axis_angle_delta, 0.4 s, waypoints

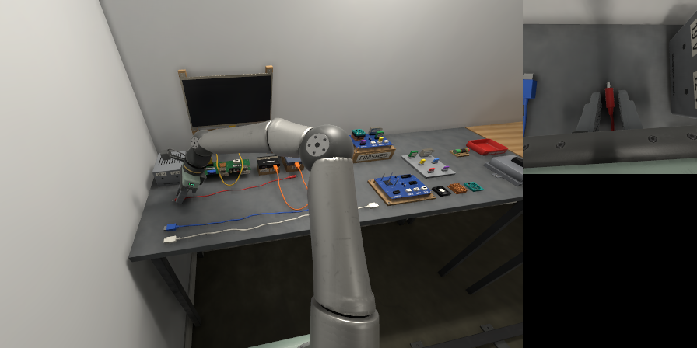R 558 322 19, -6 51 -86, 99 11 0, 23. Base. Head -10 40. Camera 16 136 540, 75 -13 -64, -17 -99 0

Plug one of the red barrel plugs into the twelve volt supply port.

position: 0.0 0.0 -0.3; rotation: 0.03 0.01 -1.00 0.3; gripper: 0.0
base: 0.0 0.0 0.0
head: -0.4 0.0
